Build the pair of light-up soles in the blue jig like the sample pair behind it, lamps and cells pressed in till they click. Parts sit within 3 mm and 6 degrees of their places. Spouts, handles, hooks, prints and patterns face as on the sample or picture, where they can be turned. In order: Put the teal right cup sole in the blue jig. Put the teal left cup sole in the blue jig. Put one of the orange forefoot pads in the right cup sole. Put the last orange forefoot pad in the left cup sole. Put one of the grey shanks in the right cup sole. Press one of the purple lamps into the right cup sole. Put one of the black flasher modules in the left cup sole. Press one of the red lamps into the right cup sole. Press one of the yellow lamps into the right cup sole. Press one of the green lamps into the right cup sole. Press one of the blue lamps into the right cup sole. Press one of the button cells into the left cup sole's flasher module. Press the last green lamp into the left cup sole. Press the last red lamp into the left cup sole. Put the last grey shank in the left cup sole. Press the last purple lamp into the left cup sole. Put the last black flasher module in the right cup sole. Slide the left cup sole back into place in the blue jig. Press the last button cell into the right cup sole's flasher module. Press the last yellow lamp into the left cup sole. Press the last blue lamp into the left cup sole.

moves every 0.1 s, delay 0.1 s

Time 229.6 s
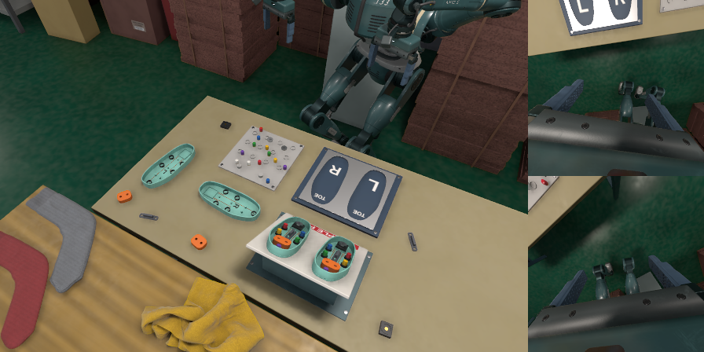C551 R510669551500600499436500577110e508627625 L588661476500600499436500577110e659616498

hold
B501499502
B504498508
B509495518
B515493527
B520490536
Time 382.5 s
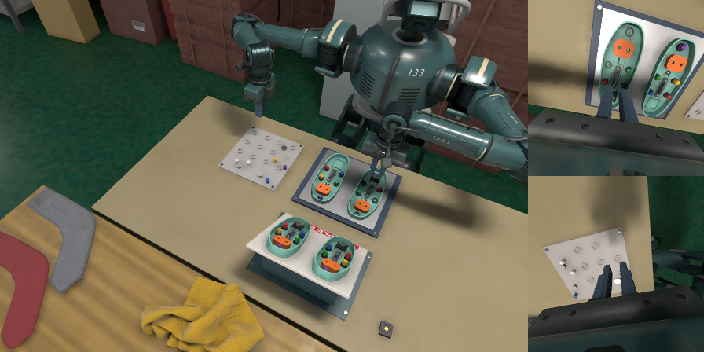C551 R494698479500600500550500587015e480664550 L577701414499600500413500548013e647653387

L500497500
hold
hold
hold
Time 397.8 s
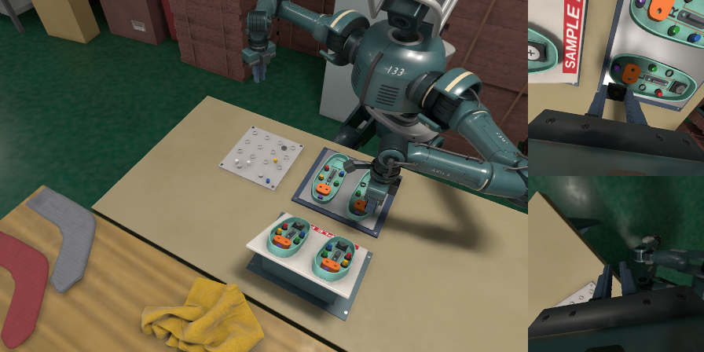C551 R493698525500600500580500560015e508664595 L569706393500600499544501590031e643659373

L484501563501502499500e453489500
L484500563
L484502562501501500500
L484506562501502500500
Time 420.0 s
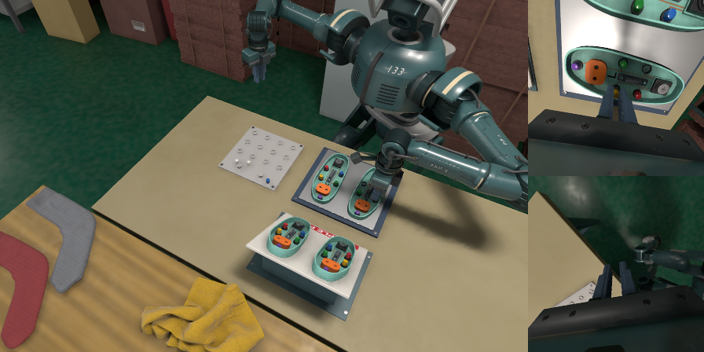C551 R493698525500600500580500560015e508664595 L578717406499600500549500587010e646664373

L500506500
L500505500
L500503500
hold
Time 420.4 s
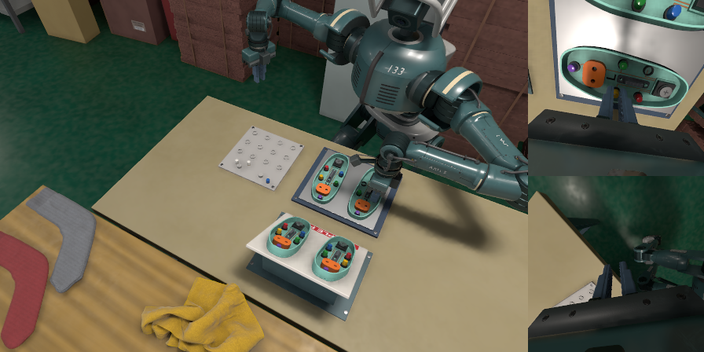C551 R493698525500600500580500560015e508664595 L578719406499600500549500587010e646664373

L500501500
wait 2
L500508500
L500514500
L500514500
hold
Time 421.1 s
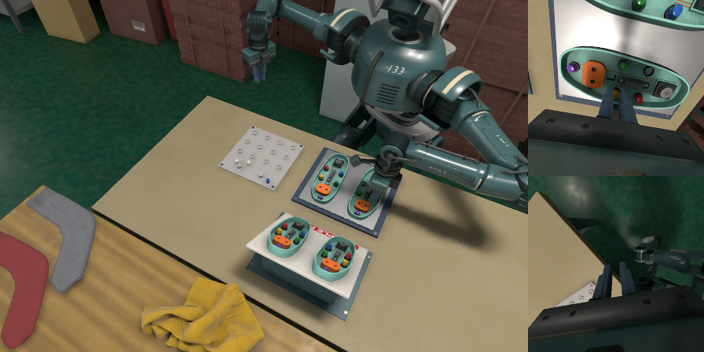C551 R493698525500600500580500560015e508664595 L578720406499600499549501587010e646664373

hold
hold
L500505500
L500501500501500499510
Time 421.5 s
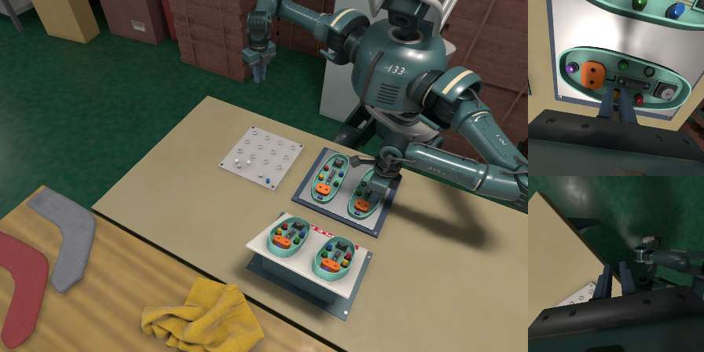C551 R493698525500600500580500560015e508664595 L578721406499600499549501587010e646664373

L500500500501500499505
L500500500500500500500
hold
L500499500
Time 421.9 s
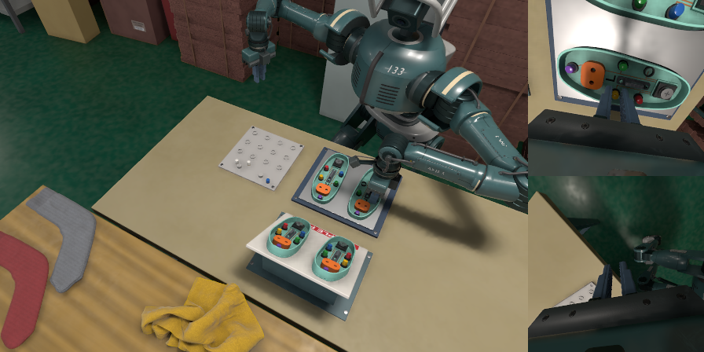C551 R493698525500600500580500560015e508664595 L578721406500600500549500587015e646664373

L500493500
L498485500499500501500
L489475502
L476470506500500500505
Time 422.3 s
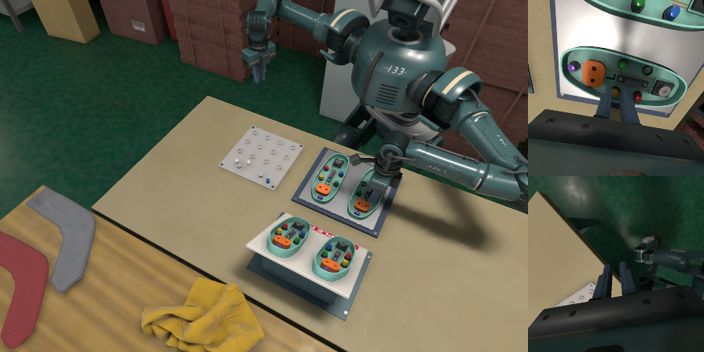C551 R493698525500600500580500560015e508664595 L578718406500600499549501587015e646663373

L459475510
L446485513e439486500
L440494514
L439498515
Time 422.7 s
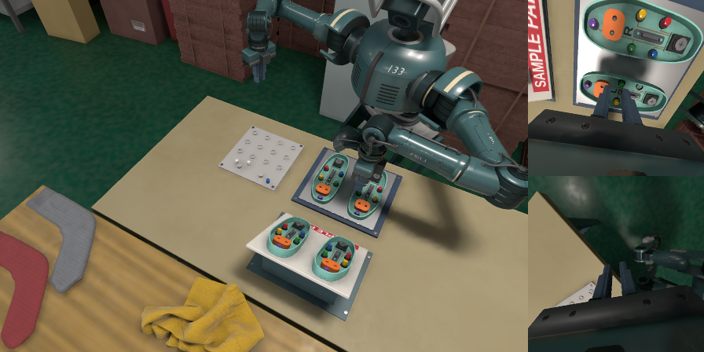C551 R493698525500600500580500560015e508664595 L563708410500600500549500587020e628658372

L438500515
L437500515
L437500515
L438501515e447496529
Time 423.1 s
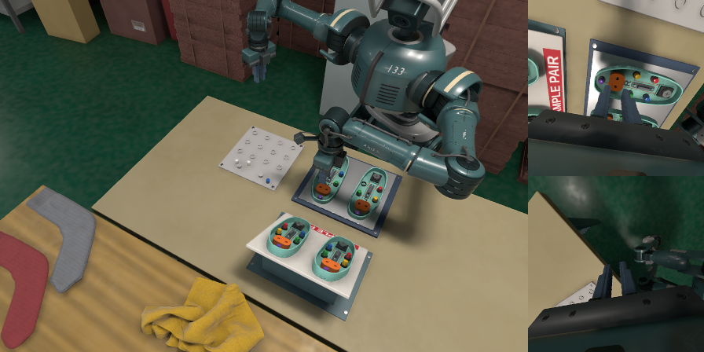C551 R493698525500600500580500560015e508664595 L537707416500600500549500587020e602657378

L439503514
L440505514
L449509512
L460513509
